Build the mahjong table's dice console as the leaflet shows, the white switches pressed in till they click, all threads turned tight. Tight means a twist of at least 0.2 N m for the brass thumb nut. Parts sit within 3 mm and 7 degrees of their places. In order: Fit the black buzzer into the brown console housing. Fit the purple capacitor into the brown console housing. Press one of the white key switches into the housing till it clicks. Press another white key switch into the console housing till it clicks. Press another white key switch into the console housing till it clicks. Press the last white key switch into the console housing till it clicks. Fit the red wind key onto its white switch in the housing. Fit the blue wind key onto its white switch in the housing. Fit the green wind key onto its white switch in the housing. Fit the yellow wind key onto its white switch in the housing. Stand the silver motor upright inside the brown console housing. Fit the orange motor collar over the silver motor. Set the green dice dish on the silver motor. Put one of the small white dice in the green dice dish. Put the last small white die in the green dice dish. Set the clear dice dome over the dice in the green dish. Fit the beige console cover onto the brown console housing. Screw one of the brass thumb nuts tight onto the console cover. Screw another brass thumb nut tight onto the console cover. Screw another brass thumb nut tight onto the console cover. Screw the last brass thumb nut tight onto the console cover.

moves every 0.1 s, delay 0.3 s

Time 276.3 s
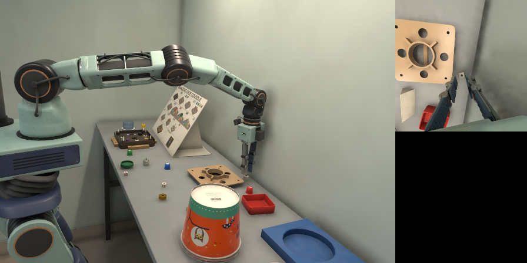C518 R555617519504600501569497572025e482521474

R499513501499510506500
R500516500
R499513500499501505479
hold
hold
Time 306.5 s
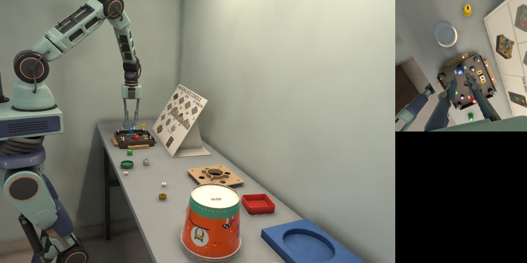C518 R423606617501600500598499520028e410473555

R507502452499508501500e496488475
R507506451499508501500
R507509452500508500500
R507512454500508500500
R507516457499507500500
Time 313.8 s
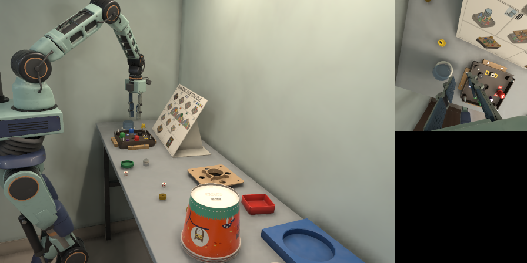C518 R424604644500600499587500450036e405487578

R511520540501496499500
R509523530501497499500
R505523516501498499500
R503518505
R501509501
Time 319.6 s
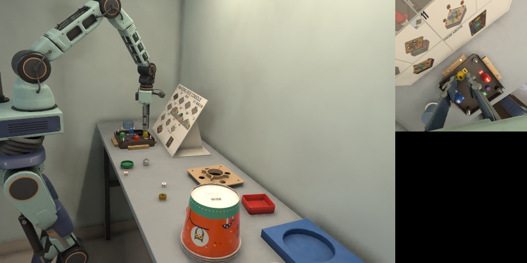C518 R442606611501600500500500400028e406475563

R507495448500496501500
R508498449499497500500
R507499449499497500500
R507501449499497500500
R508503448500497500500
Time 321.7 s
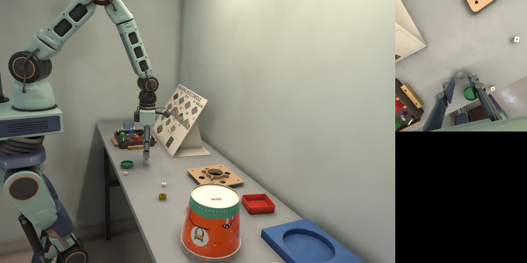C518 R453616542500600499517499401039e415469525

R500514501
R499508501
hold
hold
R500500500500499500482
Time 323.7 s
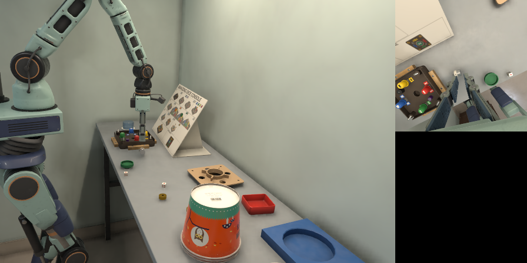C518 R443606568501600499517499401019e404463540

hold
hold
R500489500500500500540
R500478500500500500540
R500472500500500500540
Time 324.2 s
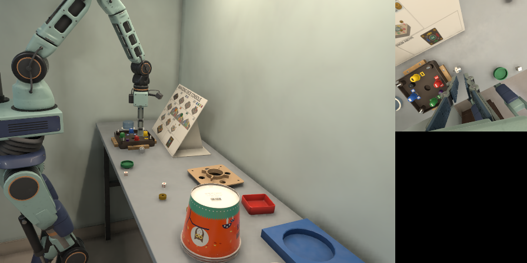C518 R441605573501600500517500401019e404462541

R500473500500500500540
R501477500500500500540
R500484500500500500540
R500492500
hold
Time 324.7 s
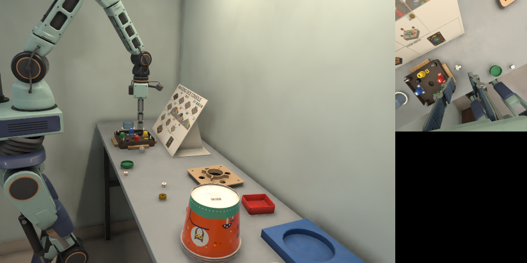C518 R441593574501600500517500401057e396456537

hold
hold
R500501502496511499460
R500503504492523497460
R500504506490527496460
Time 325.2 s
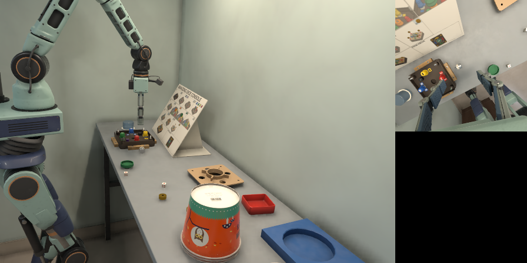C518 R441590573501600499515499401090e394456536

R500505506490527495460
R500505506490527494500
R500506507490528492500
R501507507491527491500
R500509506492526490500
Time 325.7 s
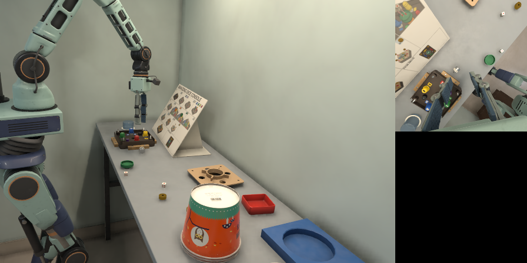C518 R441592576505598482470484406039e393459550

R500510506492526489500e499515529
R500511507492526488500
R501513507492526487500
R500516507492526486500
R500520506493524485500
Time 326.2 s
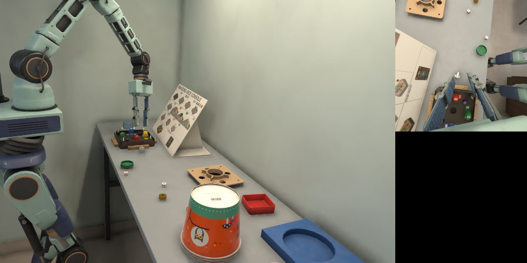C518 R441597580510592462422483440039e392467566

R500524505494522485500
R500525504495515489500
R500525502498508494500
R500524499500503498500
R500523497
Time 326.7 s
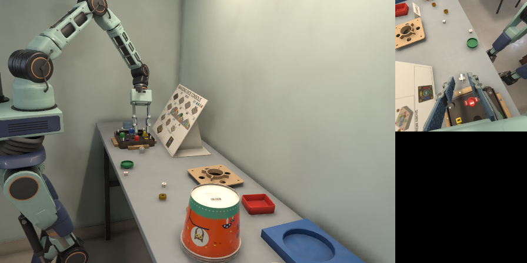C518 R441609583513584447403499474039e389481585

R501522497
R501519497
R501516495
R501512494
R501510494
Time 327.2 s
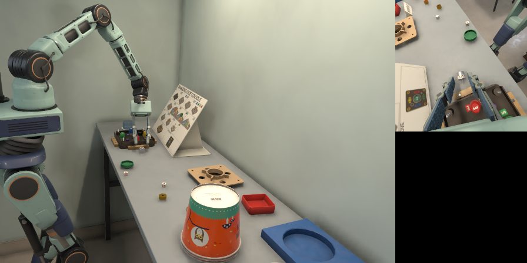C518 R442621582513584447403500475039e391490590

R501508495500500500481e505504499
R501505497
hold
R500500500
hold
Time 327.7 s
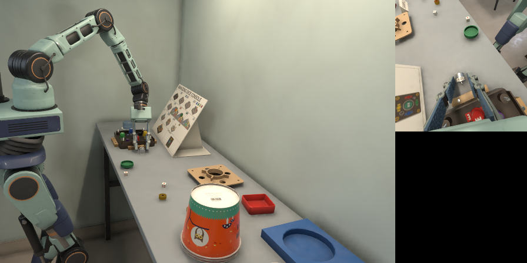C518 R442625579513584447403500475024e393493590

hold
R500500500500500500495
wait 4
R500495500
R500490499
R500489499
R500491500502500500500
R501494499510500502500
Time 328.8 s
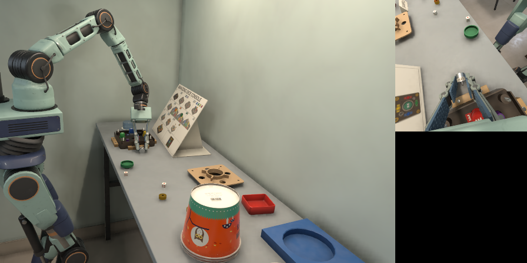C518 R442623579513584447403500475024e393491589

R501496497520500505500
R501497496525500507500
R501497496526500507500
R501498497526501506500
R501498497526501506500
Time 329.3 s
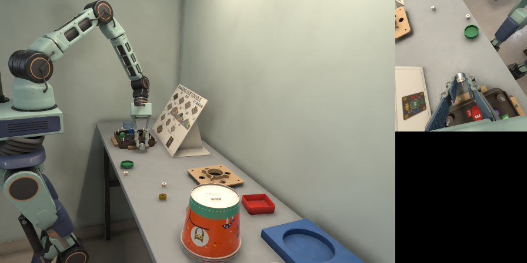C518 R443620578509593464403500475024e398479576

R501499496525500506500e534492428
R502499496524500506500e532501426
R502500497523500506500e530510424
R502500497523500506500
R501500496524500506500e525527414
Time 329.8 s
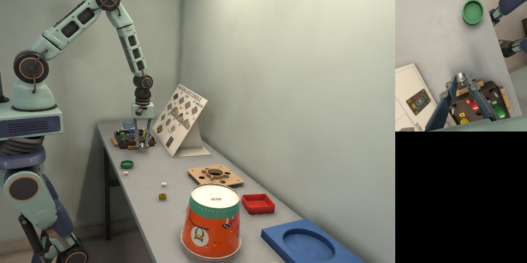C518 R443620576498600510403500475024e415472541

R501501497525500506500e519538411
R501501498526500506500
R502501497527500506500
R502501497528501506500
R502502498527501506500
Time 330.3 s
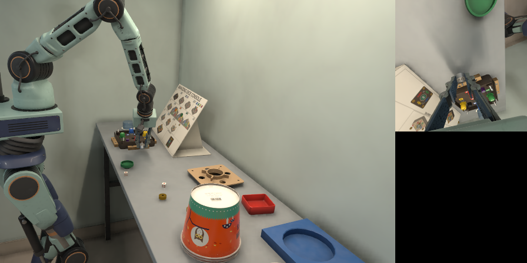C518 R443620574487586549403500475024e428488498

R502505498522500505500
R500510499511500502500
R499511500
R499507500
hold
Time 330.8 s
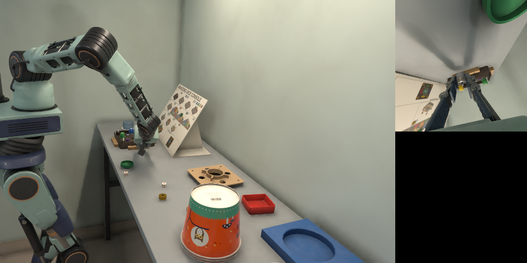C518 R444622572479555581403500475024e426519469

hold
hold
hold
R500502500
R500504500
R500505500
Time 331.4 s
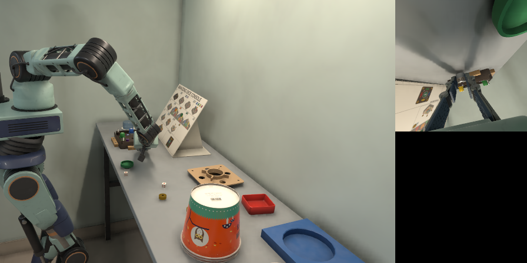C518 R444625572480555581403500475024e426520469

R500504500
hold
hold
R500500500500500500515
hold
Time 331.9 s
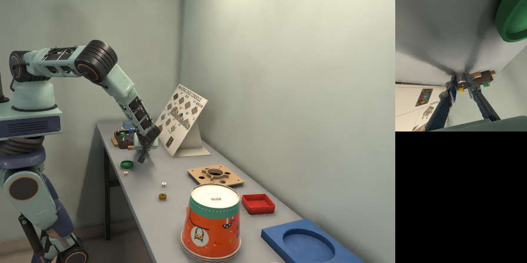C518 R444626573479555581403500475024e427521469

hold
hold
R500499499
R502496494
R503491488
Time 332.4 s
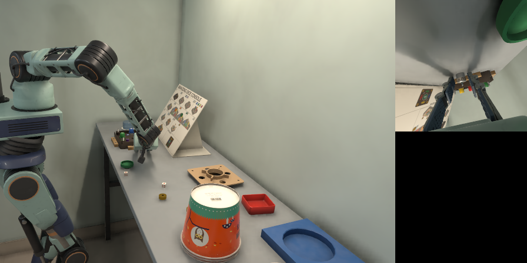C518 R444626573479555581403500475039e427521469

R503484486
R502479489
R502479493
R501481497
R500488499
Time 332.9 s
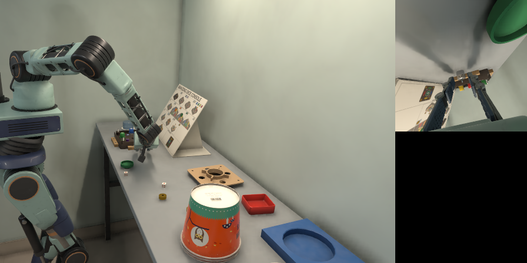C518 R445621568480555581403501475039e424515467

R500496500
hold
hold
hold
R500488502495498496500
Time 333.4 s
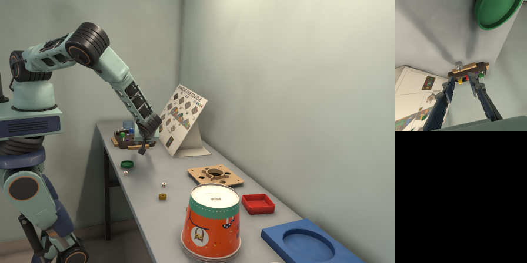C518 R446615566479555581403500475039e422510467

R499477504488495491500
R496480508478491486500
R496489512470487482500e496422579
R497496513469484482500e493434588
R497500512470484484500e489451588
